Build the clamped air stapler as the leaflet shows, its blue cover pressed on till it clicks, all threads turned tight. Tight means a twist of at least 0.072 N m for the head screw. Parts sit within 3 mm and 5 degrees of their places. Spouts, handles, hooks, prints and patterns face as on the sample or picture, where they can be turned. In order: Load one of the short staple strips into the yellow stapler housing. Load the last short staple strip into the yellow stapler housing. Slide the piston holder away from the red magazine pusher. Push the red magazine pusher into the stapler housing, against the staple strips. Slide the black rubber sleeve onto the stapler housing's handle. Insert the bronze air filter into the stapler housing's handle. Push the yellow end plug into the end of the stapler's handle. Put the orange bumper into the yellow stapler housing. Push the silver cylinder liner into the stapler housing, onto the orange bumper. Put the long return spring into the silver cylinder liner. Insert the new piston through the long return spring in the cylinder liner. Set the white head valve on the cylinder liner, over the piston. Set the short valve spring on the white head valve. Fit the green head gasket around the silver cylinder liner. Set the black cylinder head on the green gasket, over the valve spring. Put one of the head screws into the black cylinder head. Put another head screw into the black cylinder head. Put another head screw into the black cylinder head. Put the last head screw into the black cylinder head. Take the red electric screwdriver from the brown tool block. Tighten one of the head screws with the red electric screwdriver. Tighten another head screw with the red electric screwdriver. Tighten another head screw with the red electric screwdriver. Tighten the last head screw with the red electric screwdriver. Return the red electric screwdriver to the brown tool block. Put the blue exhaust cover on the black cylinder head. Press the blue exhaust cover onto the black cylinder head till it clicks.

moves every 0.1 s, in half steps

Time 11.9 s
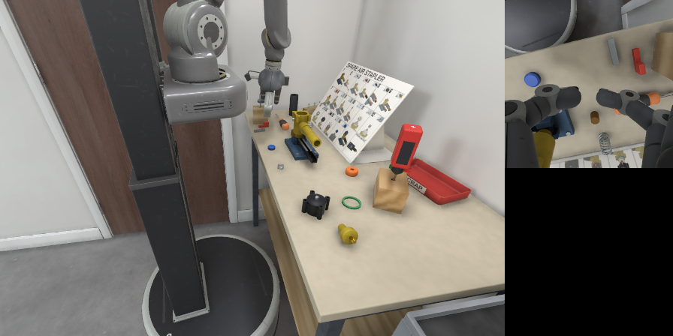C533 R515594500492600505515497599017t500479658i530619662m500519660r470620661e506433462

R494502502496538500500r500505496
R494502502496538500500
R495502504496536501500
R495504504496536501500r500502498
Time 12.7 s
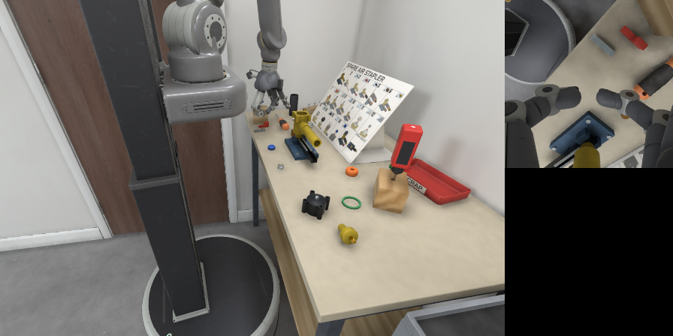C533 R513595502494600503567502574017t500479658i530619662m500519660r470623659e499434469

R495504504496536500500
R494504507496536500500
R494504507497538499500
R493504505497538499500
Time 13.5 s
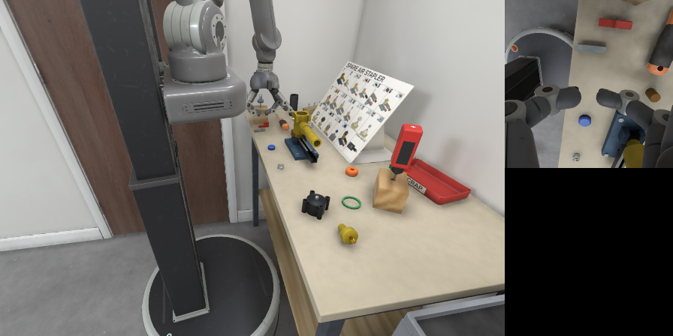C533 R510597504496600501597504525017t500479658i530619662m500519660r470623659e490435476

R494504507497538499500
R494504507497536499500
R493504505497536499500
R493504505497538499500
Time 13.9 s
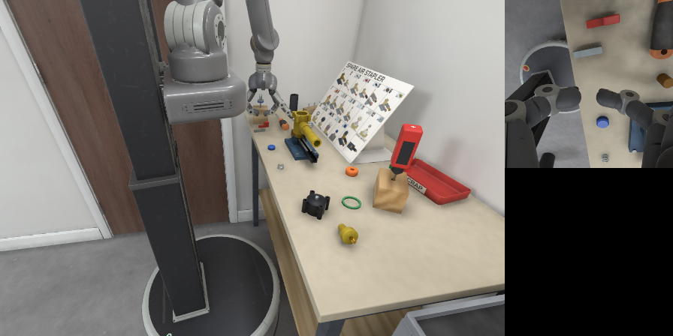C533 R509598506497600500600503496017t500479658i530619662m500519660r470623659e486437479

R494504507497538499500
R494504507497536497500
R493504505497536497500
R493504505497534499500
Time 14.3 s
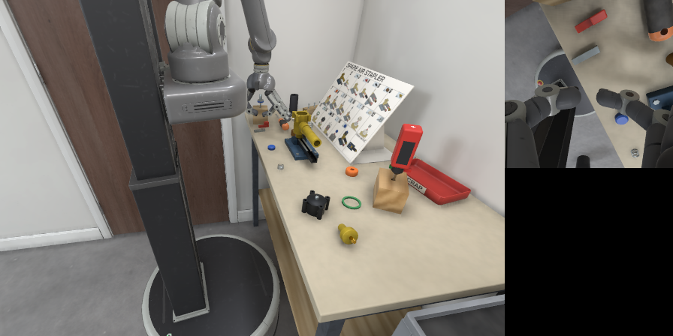C533 R507599507498600498595502468017t500479658i530619662m500519660r470623659e480438483

R497502503499520498500
hold
R500498500500500500500
hold
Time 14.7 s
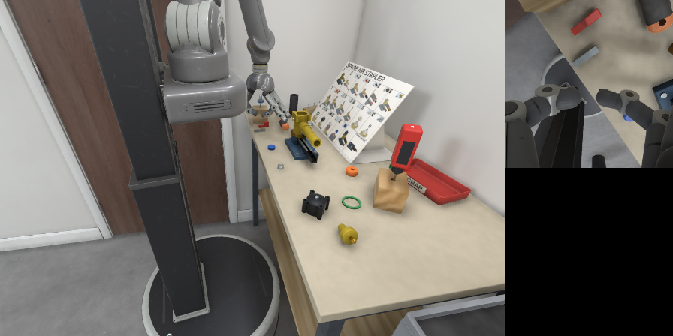C533 R507599507498600498591501459017t500479658i530619662m500519660r470623659e478439484

hold
R497502503500516500500e484504509
R494504507499532498500
R492504507499538496500
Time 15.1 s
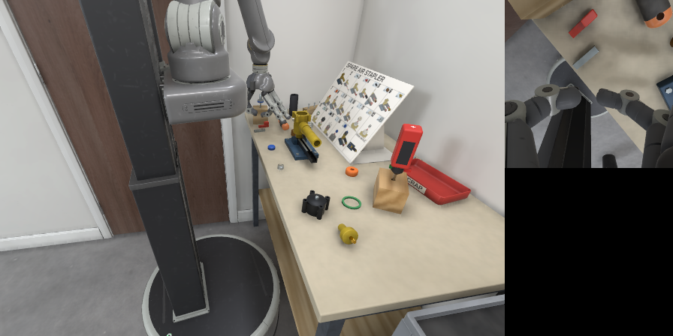C533 R507599508498600498586500448017t500479658i530619662m500519660r470623659e475440486

R493504505497538497500
R495504504497538499500
R494504507499538498500
R494504507499538496500
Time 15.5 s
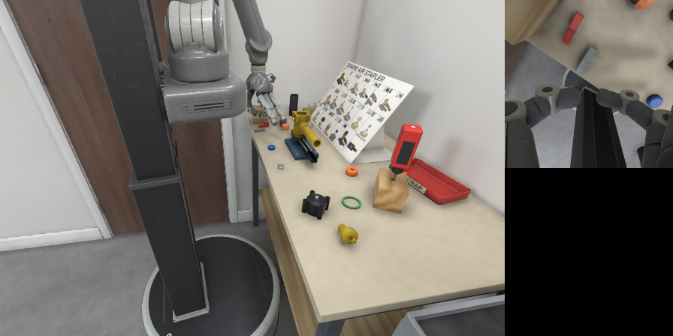C533 R505600509499600497569498428017t500479658i530619662m500519660r470623659e469442489

R494504507499536496500
R492504507499536496500
R493504505499536496500
R495502504499534498500
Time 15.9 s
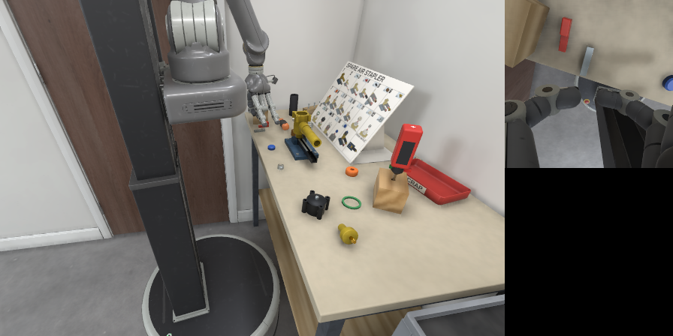C533 R504601511501600495543495410017t500479658i530619662m500519660r470623659e462445491

R496502506499530498500
R497502503499522498500
R496502501499514498500
hold
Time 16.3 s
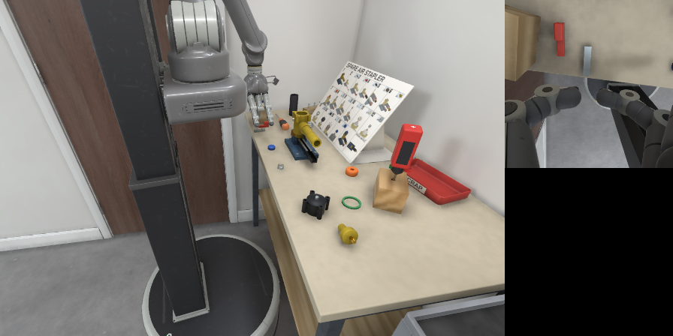C533 R503601512501600495526495404017t500479658i530619662m500519660r470623659e459447493

hold
hold
R500518500
R499538498
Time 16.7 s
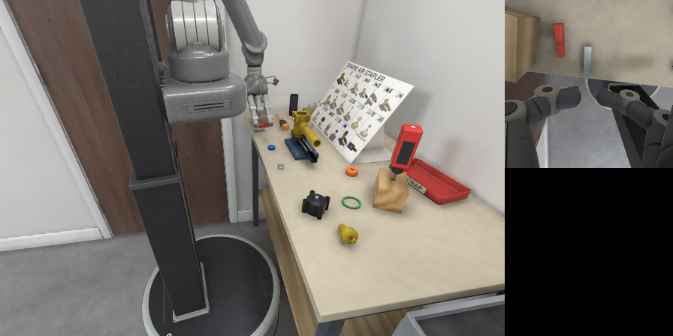C533 R503603512501600495525495403017t500479658i530619662m500519660r470623659e459448494

R501550497
R502550499
R501540497
R499530498
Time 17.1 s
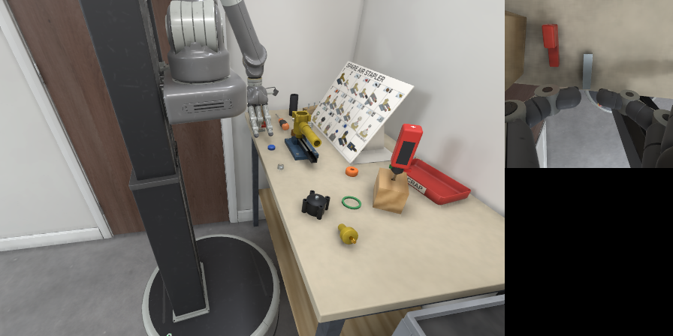C533 R503613511501600494526494403017t500479658i530619662m500519660r470623659e464454500

R499524498502500499500
R499520498
R500512500
hold
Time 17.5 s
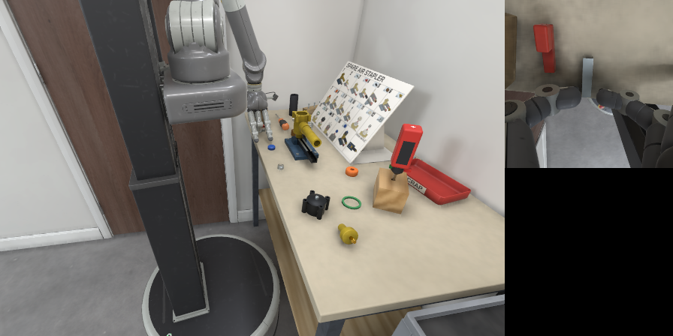C533 R503618511502600495526495403017t500479658i530619662m500519660r470623659e467457502

hold
hold
Rt500505500m500495500r500502498
hold
Rm500495500
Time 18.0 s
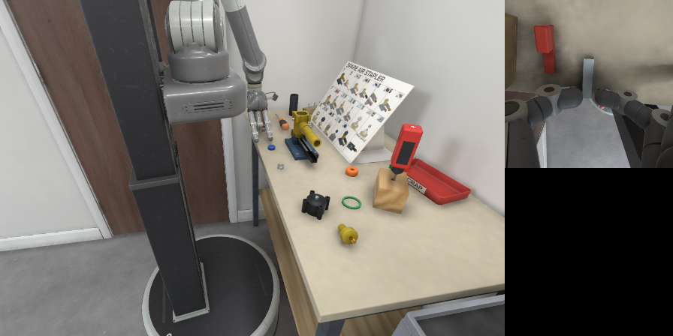C533 R503618511502600495526495403011t500482658i530619662m500516660r470622659e468457502

Rt500504500m500495500
Rt500503500m500495500
Rt500504500m500495500
Rt500500499m500499499
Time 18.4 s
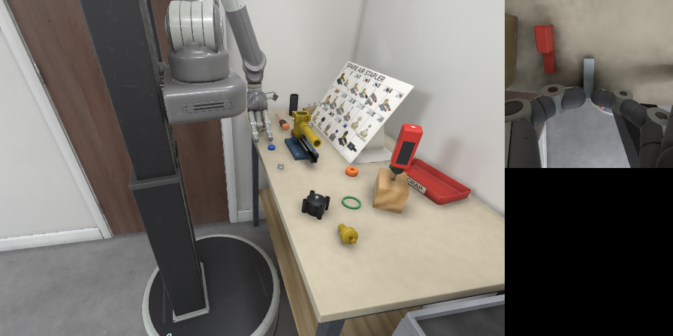C533 R503618511502600495526495403005t500484658i530619662m500512661r470622659e468457502

Ri500503497m500497498r500499500
Ri500501499r500498502
Rt500502499i500499500m500497499r500497502
Rr500499501
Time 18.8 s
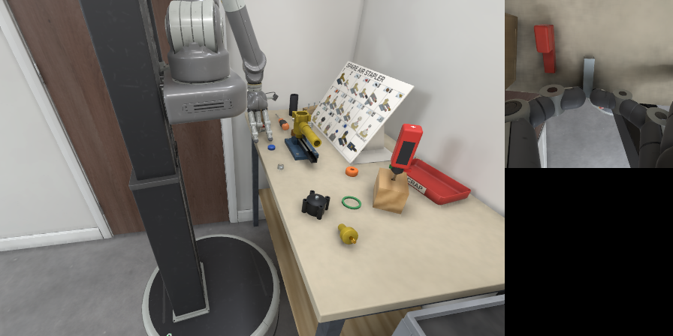C533 R503618511502600495526495403004t500484658i530617664m500511660r470618663e468457502

Ri500501499
Rr500501499
R500494500
R500484500
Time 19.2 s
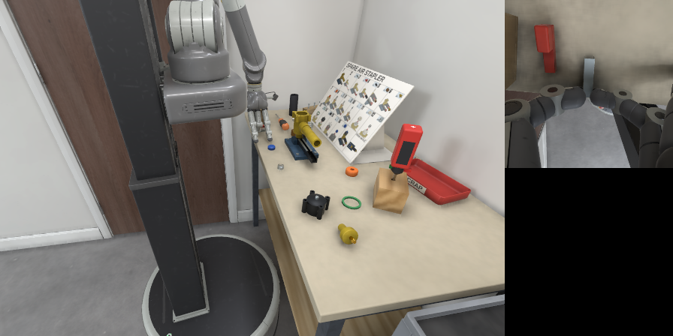C533 R503617511502600495526495403004t500484658i530612667m500511660r470616664e467456501

R501468497r500498501
R502452495500498500500
R503440481497492503500r500496503
R509432458491484506500r500496503
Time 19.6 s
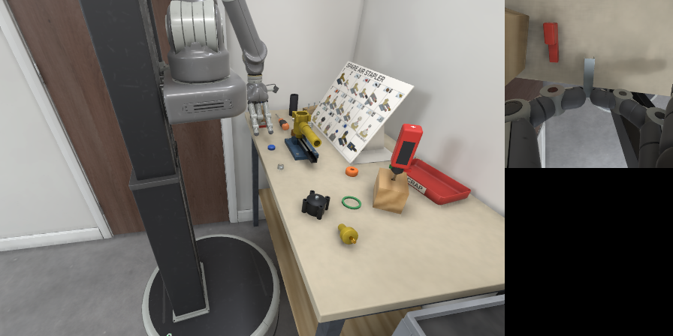C533 R503607510501600495528495404004t500484658i530612667m500511660r470614666e463449496

R515432434488476509500
R519436419488474509500
R525444411488474509500
R529452406489474511500
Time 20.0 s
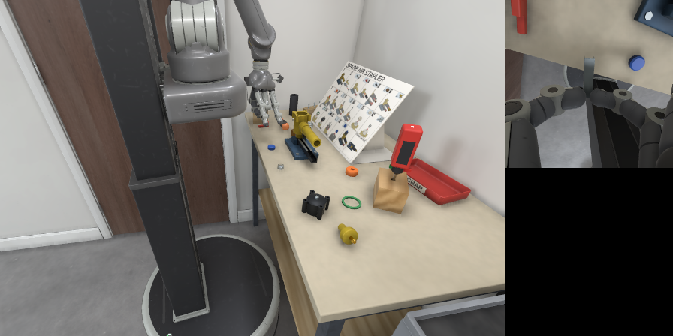C533 R507593493497599487546490412004t500484658i530612667m500511660r470611668e466438484

R535460404489474511500
R541466404492472512500
R543470403492470512500
R550476403493468514500
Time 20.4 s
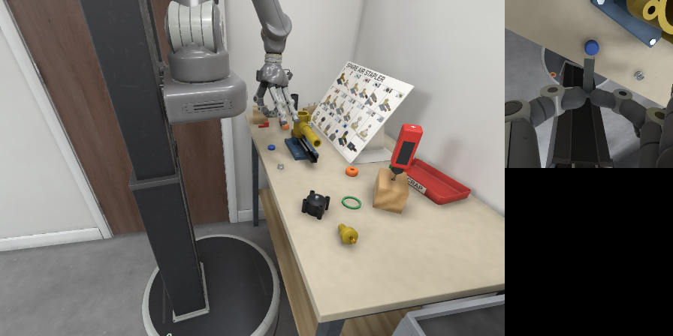C533 R516585472492598481564491424004t500484658i530612667m500511660r470611668e475431474

R552482404494466513500
R555488405496466512500
R552494404498466512500
R550500405500464511500
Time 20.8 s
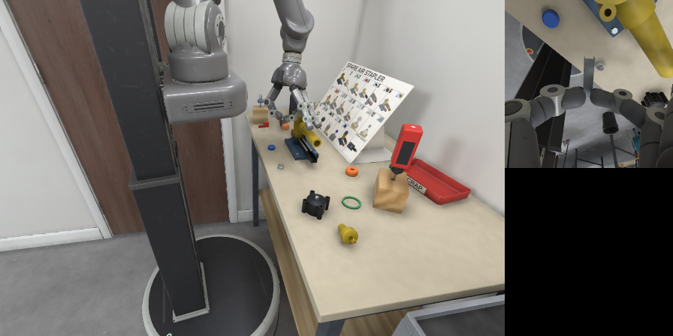C533 R527582451488596477582497443004t500484658i530612667m500511660r470611668e487429467

R547508408502464510500
R545514413504464509500
R543518418505464507500
R541522425506464504500
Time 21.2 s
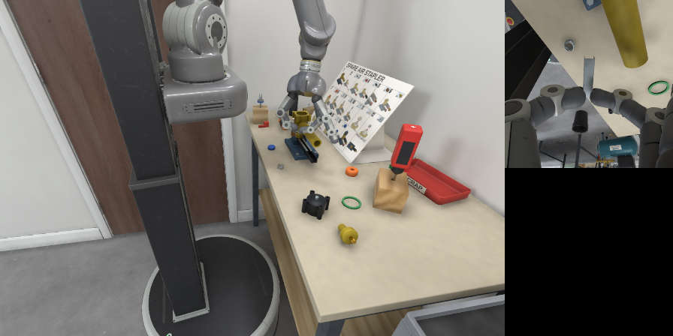C533 R537585432487596476595505468004t500484658i530612667m500511660r470611668e502431460

R542528438508464503500
R545536452507464501500
R548542470509464501500
R548548490508464499500
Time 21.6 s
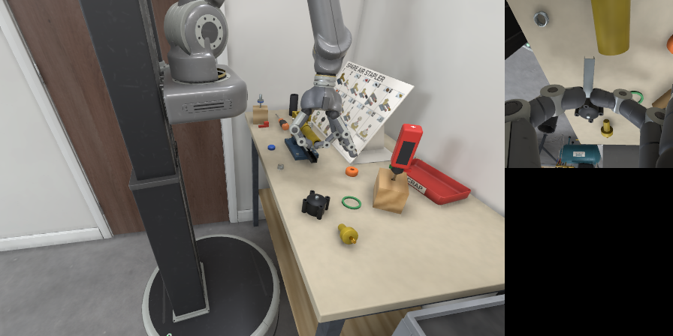C533 R547593422491597479600509496004t500484658i530612667m500511660r470611668e517435452

R541552505508468499500
R529554514507474497500
R517550515506484498500
R504542511
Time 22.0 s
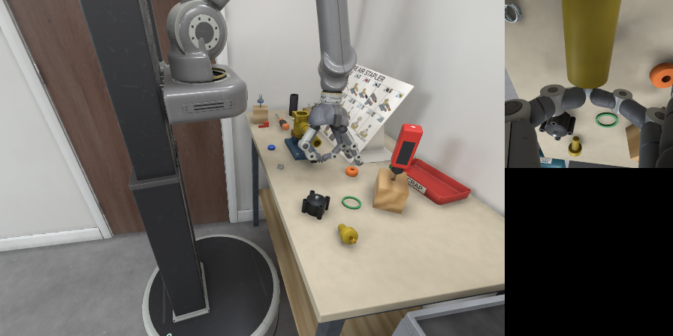C533 R554604424495598483598508516004t500484658i530612667m500511660r470611668e529443449

R500528506501498497500
hold
hold
hold
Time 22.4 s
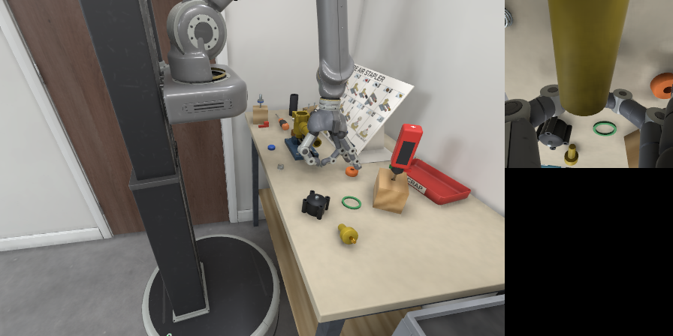C533 R554608424496598483598507517004t500484658i530612667m500511660r470611668e532445450

hold
R500500506
R500500511
R498500516
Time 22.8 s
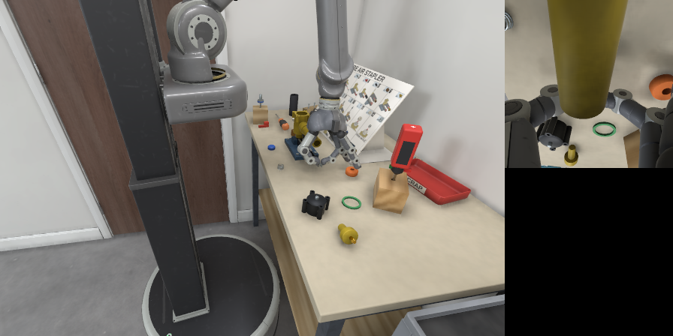C533 R554608425496598483598507517004t500484658i530612667m500511660r470611668e531445451

R496500521
R495500526
R497498525
R497500525
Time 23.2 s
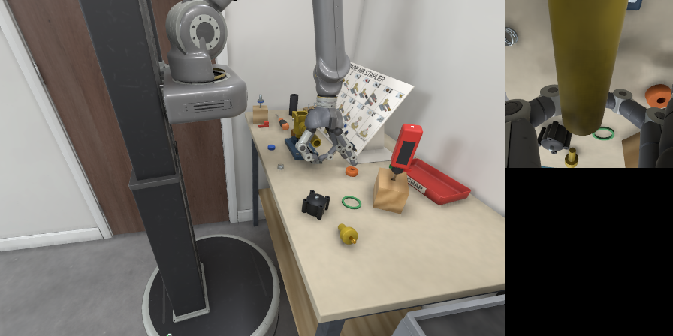C533 R553608430496598483598507517004t500484658i530612667m500511660r470611668e530445454

R497500525
R495500526
R496500523
R496500521
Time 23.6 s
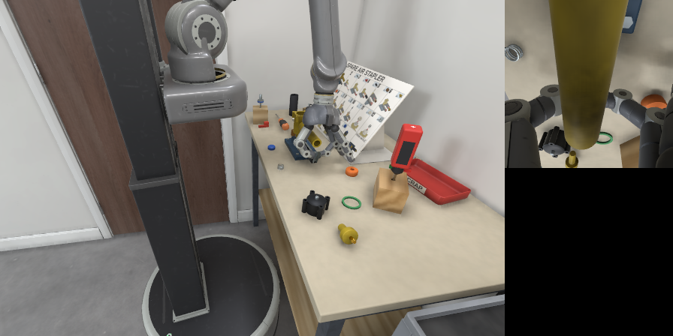C533 R552608435496598483598507517004t500484658i530612667m500511660r470611668e528445458

R497502519
R498500512
hold
Rm500496498
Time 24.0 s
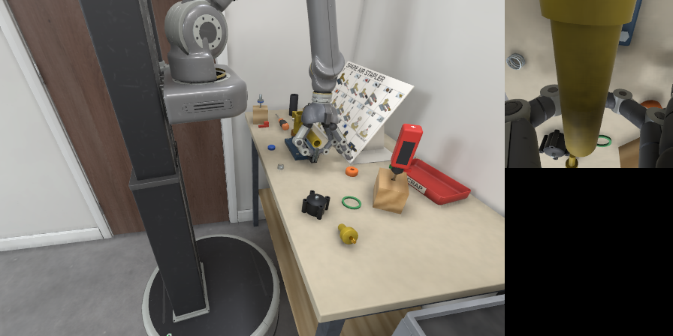C533 R552608439496598483598507517004t500484658i530612667m500511660r470611668e527445460

hold
Rt500501500i500503498m500497499
Ri500501499m500499500
Rt500499500i500501500m500501500
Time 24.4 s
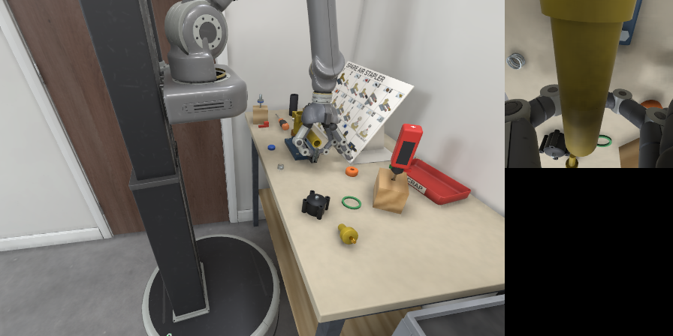C533 R552608438496598483598507517004t500484658i530613667m500511660r470611668e527445460

Rt500498500m500503500
Rt500496500i500499501m500504500
Rt500497500i500504497m500505500r500506496
Ri500507494r500509493
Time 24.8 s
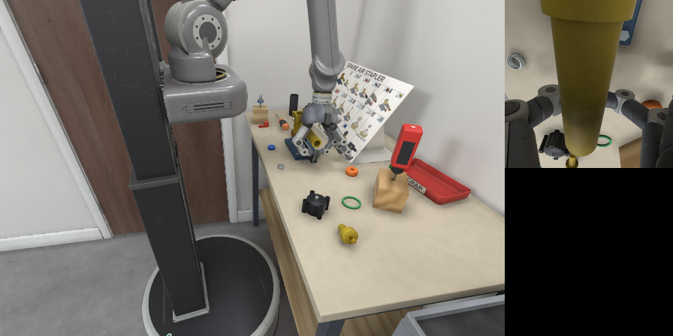C533 R552608438496598483598507517010t500481658i530613667m500515660r470612667e527445460

Ri500509492r500510492
Ri500505496r500505496
Ri500505496
Ri500505496r500505496
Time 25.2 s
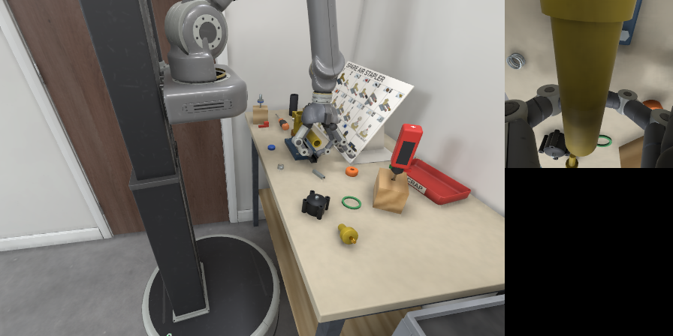C533 R552608438496598483598507517013t500481658i530619662m500517660r470620661e527445460

Ri500505495r500505496
Ri500504496
R501500497i500504496
R501492487i500503497
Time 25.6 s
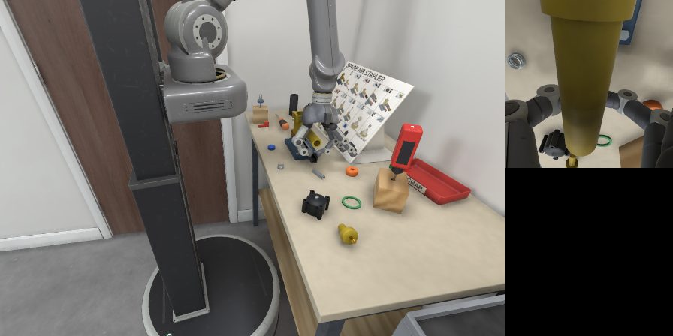C533 R552608438496598483598507517013t500481658i530620661m500517660r470624658e527445459

R505484474
R506474461
R507464454500502500500t500498500i500503497m500502500
R507448458500506500500i500503497
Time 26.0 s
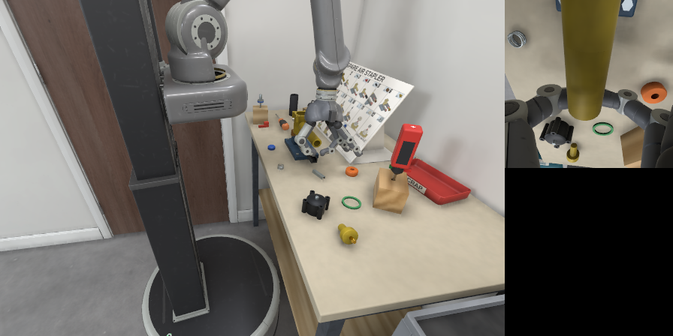C533 R553602431496599483598507516014t500480658i530618663m500517660r470625657e525441453

R504440466500512500500i500506494
R502456478502524499500
R500478489501534497500
R501492493501536497500e495498504
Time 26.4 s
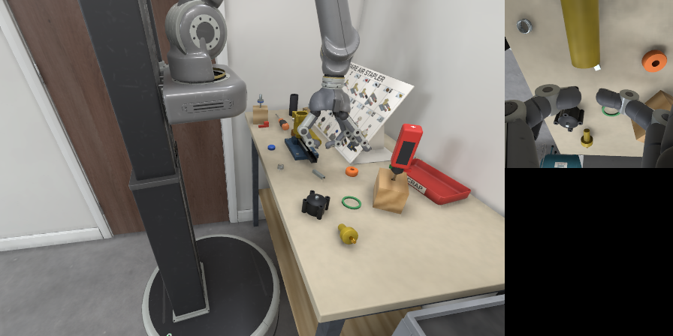C533 R554593425494599486600506499017t500479658i530619662m500519660r470625657e519435448

R500494494501536497500
R499492492503536497500
R499492492504538499500
R499494492502538499500
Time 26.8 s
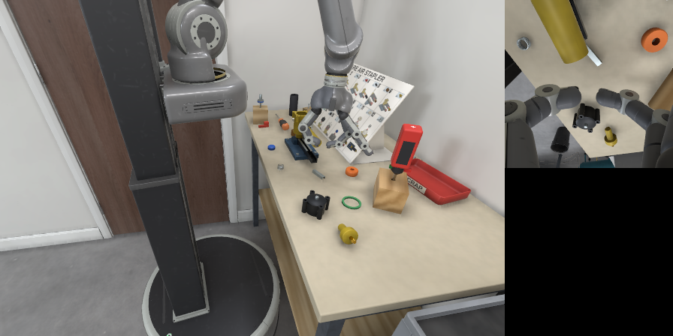C533 R553591424493599489597504475017t500479658i530619662m500519660r470625657e518434447

R499494492502536499500
R499494492502536499500
R498494490502538499500
R500496489500536500500
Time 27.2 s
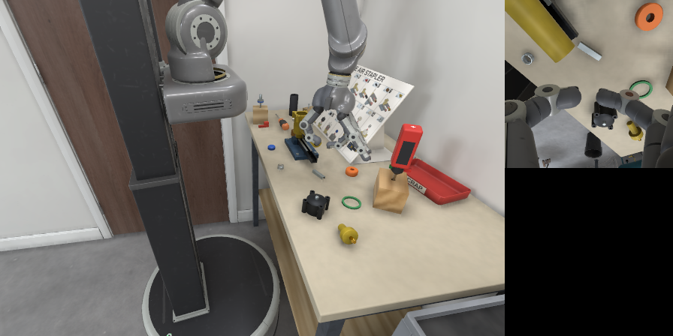C533 R553590422491599493584504445017t500479658i530619662m500519660r470625657e518434446

R501496491500536500500
R501496493500536500500
R501498491500536500500
R501500491501538502500
